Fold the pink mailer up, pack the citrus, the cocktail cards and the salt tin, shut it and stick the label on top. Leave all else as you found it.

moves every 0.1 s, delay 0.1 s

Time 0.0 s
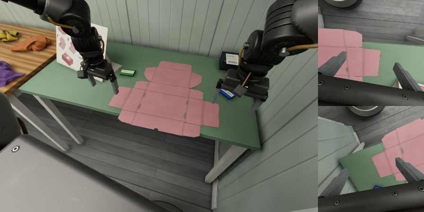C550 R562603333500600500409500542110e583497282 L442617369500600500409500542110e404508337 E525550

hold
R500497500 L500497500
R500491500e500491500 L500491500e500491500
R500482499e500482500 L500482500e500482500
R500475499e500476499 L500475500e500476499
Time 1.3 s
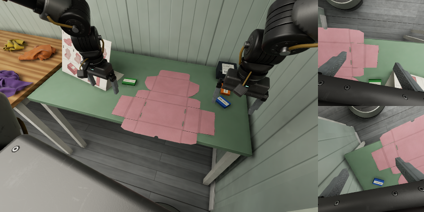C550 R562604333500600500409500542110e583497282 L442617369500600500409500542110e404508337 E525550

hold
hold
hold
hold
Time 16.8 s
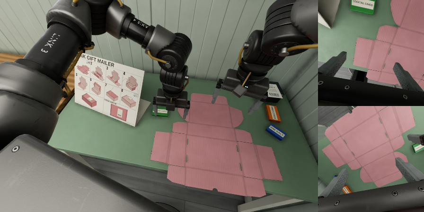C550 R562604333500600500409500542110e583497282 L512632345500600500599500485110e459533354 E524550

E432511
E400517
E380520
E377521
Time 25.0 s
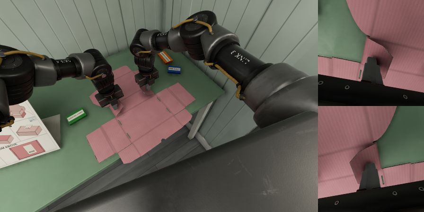C558 R484669378501600500581500558000e528570347 L446668350500600499581500559000e420565307 E480558

hold
hold
hold
hold
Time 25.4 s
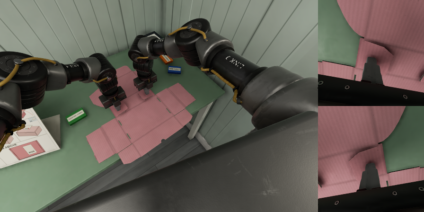C558 R483671377500600500581500558000e527571347 L447671351500600500581500559000e420567308 E480558

hold
hold
hold
hold
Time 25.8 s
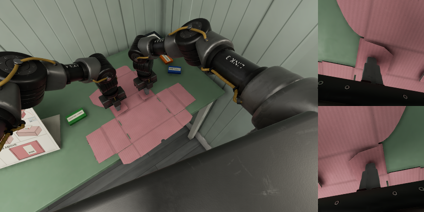C558 R483671377500600500581500558000e527571347 L447671351500600500581500559000e420567307 E480558

hold
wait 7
R508483505e510483507 L493484494
R518467511 L484468487
R532463517 L474464475
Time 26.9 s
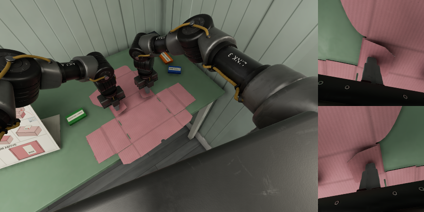C558 R487665379500600500581500558000e531565349 L444665349500600500581500559000e414561306 E480558

R544472518 L469472463500501500500
R554484516 L467484453e447480481
R560495511 L470494446e450486477
R565504505 L474503440
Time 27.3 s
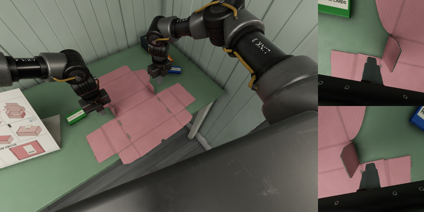C558 R507657386500600500581500558000e551558354 L432658331500600501581500558000e393553299 E480558

R567508502 L477508438
R567510501 L478510436
R563511500 L480512439
R551519498 L486519451
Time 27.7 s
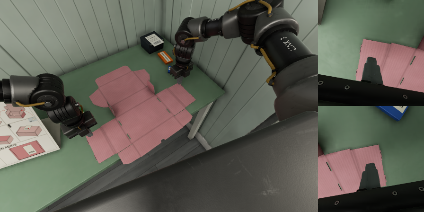C558 R534661386500600500581500558000e574558354 L422661306500600501581500558000e376555288 E480558

R534524496 L493525466e485530483
R517519497 L497519483
R506508499
hold
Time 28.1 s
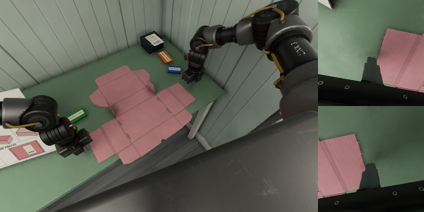C558 R543668385500600500581500558000e580562352 L420668297500600500581500558000e372563283 E480558

L500500499
hold
hold
R498508500 L501508501
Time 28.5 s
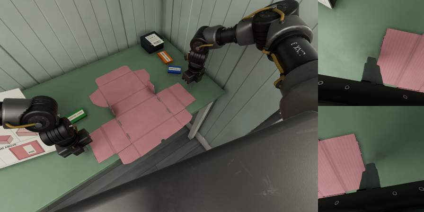C558 R543668385500600500581500558000e580562352 L420668297500600500581500558000e372563283 E480558

R498516499 L503515501
R498515498 L503515501
R498508499 L503509501
R498503499 L502503501
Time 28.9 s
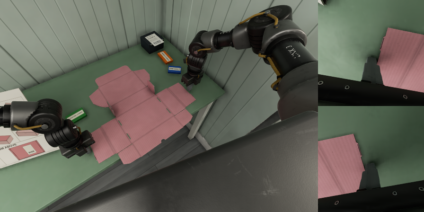C558 R543673384500600500581500558000e578565352 L421673297500600500581500558000e373567284 E480558

R498501498 L502500501
R496500497 L503500503
R495499497 L504500503
R497497498 L503497502
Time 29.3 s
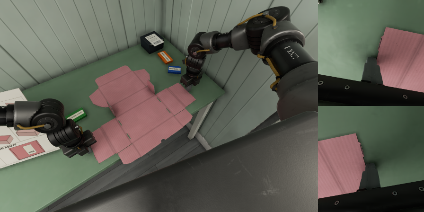C558 R541673384500600500581500558000e578565352 L422673298500600500581500558000e375567285 E480558

R498493498 L503494501
R498490498 L503489502
R497487497 L504486502
R495484497 L505484504
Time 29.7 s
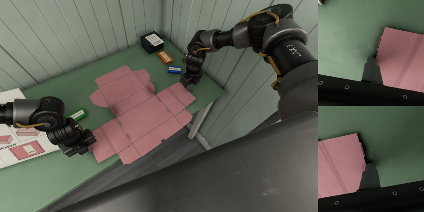C558 R541670383501600501581499558000e579563352 L423670298499600500581501558000e375565285 E480558

R492482496 L507483505
R490482494 L510481508
R487481491e500486501 L513480509
R484483489e496485502 L516482512
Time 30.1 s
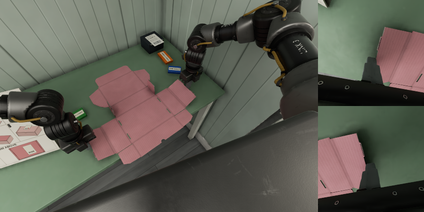C558 R539662382501600501581498558000e579558353 L425662300499600499581501558000e376560288 E480558

R482486487e495490502 L518486513
R485493490 L514492511
L509499507
hold
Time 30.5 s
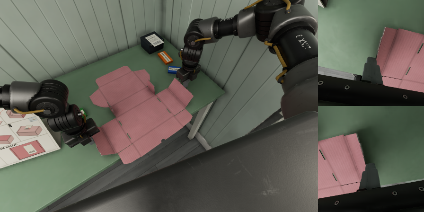C558 R534658379501600501581498558000e578555354 L429658303499600499581501558000e380557291 E480558

hold
hold
hold
hold
R512506509 L488505491
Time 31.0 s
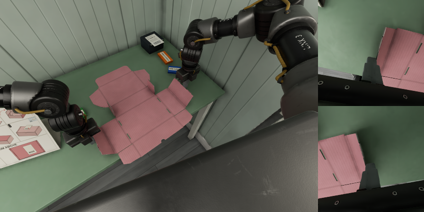C558 R534658379501600500581499558000e578555353 L430658303499600500581501558000e380557291 E480558

R524509514 L480508481
R523506492 L499506476e495505495
R514500464 L529501475
R508501448 L548501477
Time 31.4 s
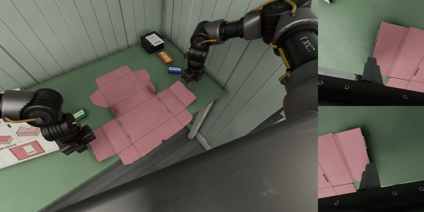C558 R542660375501600500581499558000e587556351 L431661294500600500581500558000e380559289 E480558

R506506447 L552506479
R499516449 L550515486
R493521455e499516499 L544521492
R493516471e495510501 L528516496
